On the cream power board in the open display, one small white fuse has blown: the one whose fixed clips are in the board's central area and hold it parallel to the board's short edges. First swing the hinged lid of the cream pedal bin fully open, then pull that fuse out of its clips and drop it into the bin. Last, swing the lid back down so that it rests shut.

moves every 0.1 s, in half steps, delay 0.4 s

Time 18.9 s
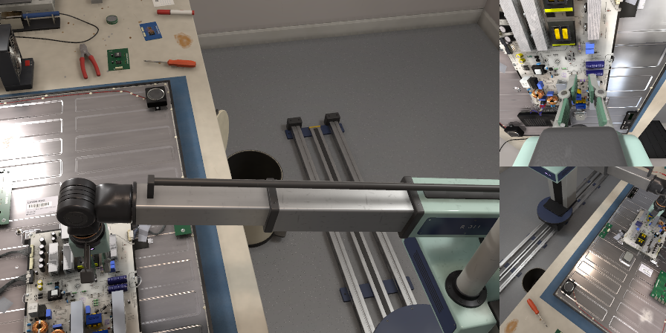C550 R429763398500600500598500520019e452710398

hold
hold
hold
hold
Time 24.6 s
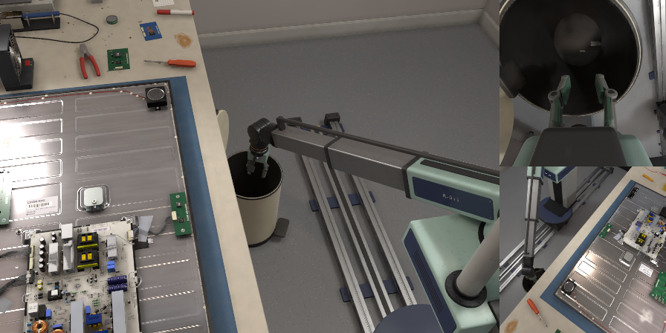C550 R523904582500600500596500472044e537836565

hold
hold
hold
hold
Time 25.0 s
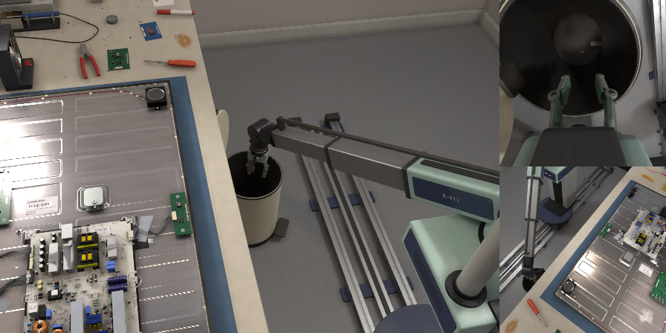C550 R523904581500600500596500472044e538836565

R500480500501500504500
R498454499503500511500
R496418501505500518500
R491392504507500525500
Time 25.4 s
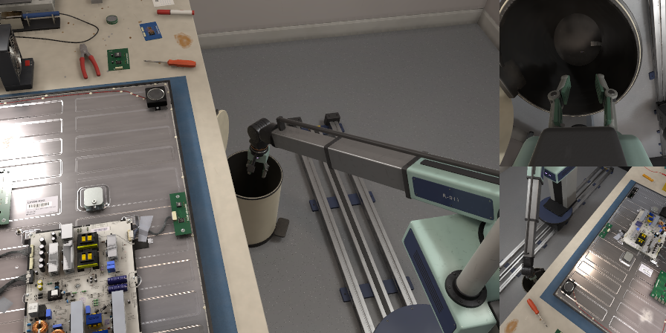C550 R523904581500600500596500472044e538836565

R481376507509500528500
R474370509508500529500
R464370510508500529500
R455372512507500531500
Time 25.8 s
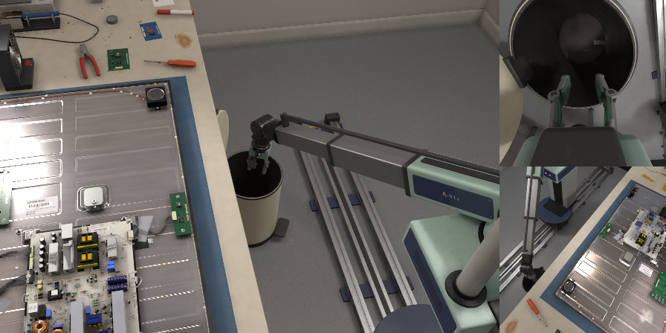C550 R522896581494600502596506472044e540830564

R445376515509500532500
R439380517509500532500
R434380520510500530500
R432382520508500529500
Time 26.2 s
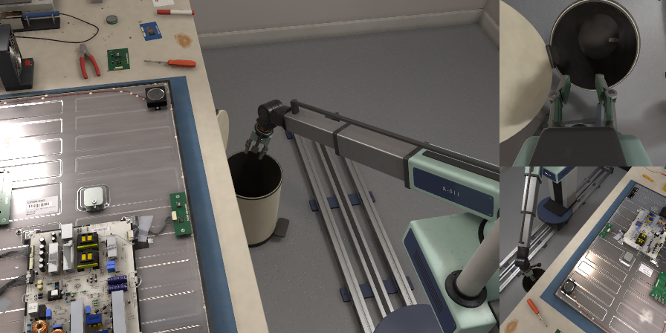C550 R518875583477597507593523473044e545812562

R432382520508500529500
R432386520508500529500
R427406520509500528500
R427432520507500525500
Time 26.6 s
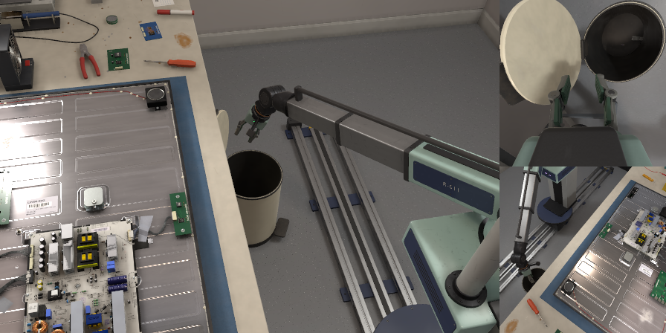C550 R508855586461591512588541474044e546797561

R439472517505500518500
R456500514
R475512507
hold
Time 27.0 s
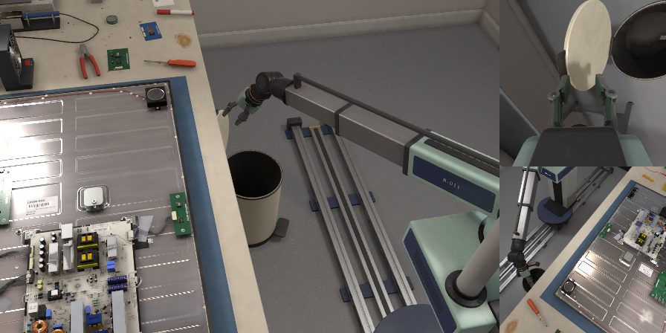C550 R496837589447583516580555477044e543784562

R496504501
hold
hold
R491516504
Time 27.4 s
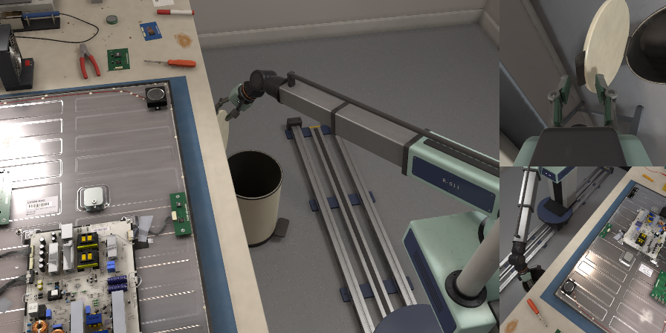C550 R489836592442580517577560478044e538784564

R479530506
R468548509
R470550510
R502536501501500504500
R541516489502500509500
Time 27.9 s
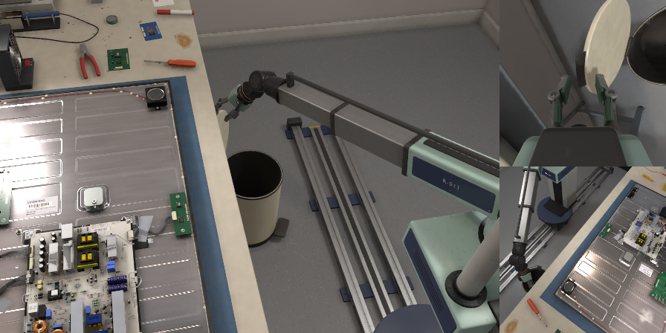C550 R488837592442580517576560478044e538785564

R584504477504500516500
R610504468506500521500
R625514464508500523500
R632524462507500525500
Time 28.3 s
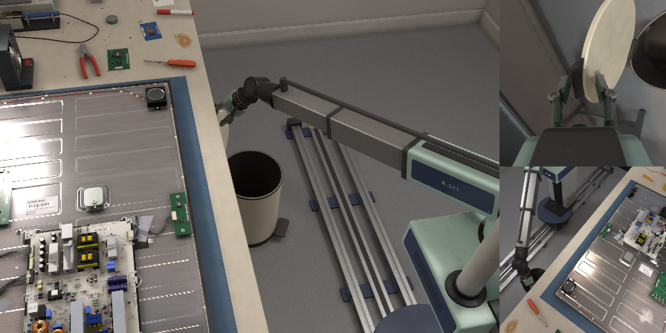C550 R485844593441579517576561478044e534792565

R634538462505500524500
R632548464505500524500
R627562466508500523500
R620572467508500523500
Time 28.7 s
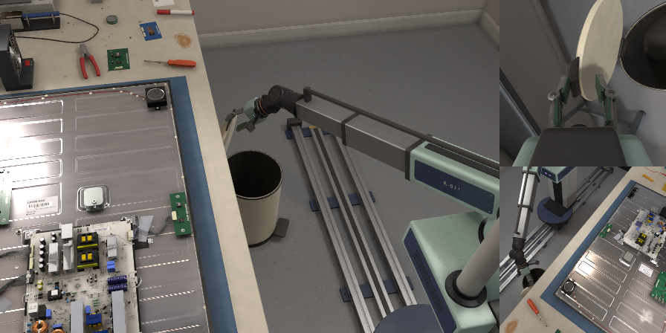C550 R503845588433571520568570480044e553796559

R612586468508500523500
R603596470506500523500
R593608475506500523500
R581618478506500523500
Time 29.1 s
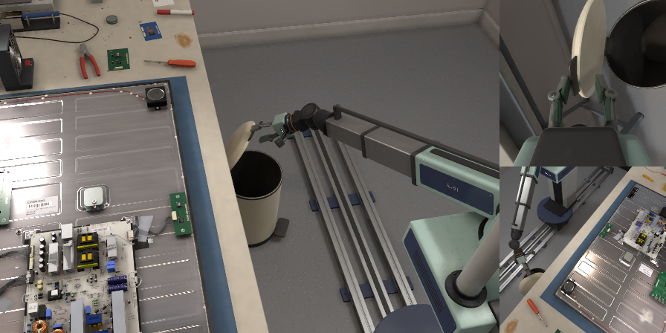C550 R524854581423560522558580483044e578807551

R568626480508502521500
R556630485506502521500
R543622488507500519500
R529610492506500516500
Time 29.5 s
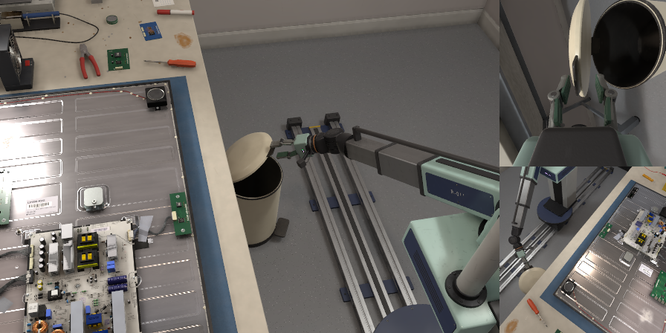C550 R541870576416549524547587486044e597826545

R516588494504500514500
R509570498
R504556499500500506500
R507550498501500504500
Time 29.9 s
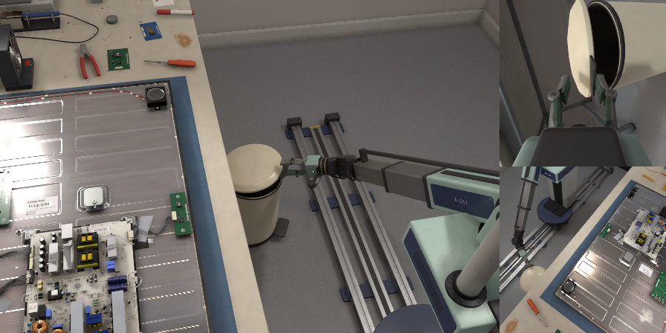C550 R550891574411537526536593490044e608850542

R529534492
R557514483500500500522
R580484476500500500500
R591458475500500500540
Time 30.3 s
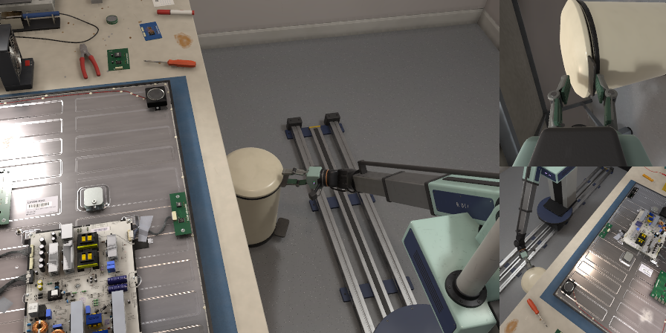C550 R552902573409532527530595491044e611866542

R589434474500500500536
R581422478500500500518
R564428481
R544444486
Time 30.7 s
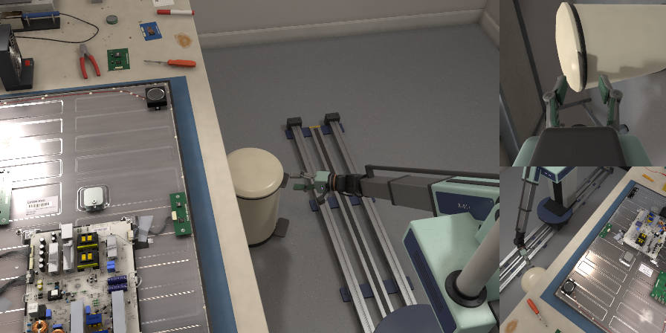C550 R561904571409531527530595491066e617869540

R525468493
hold
hold
hold
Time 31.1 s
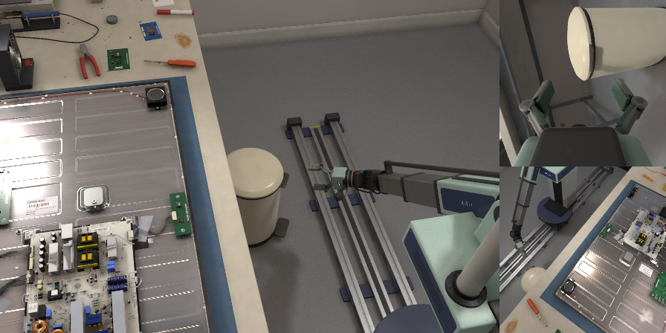C550 R574892567409531527530595491096e630858535

hold
hold
hold
hold
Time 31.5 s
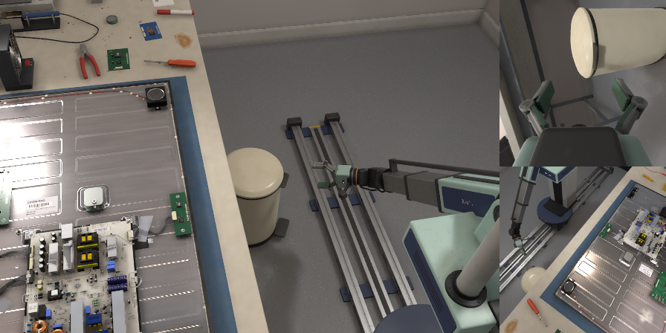C550 R576889566409531527530595491096e633854534

hold
hold
hold
hold
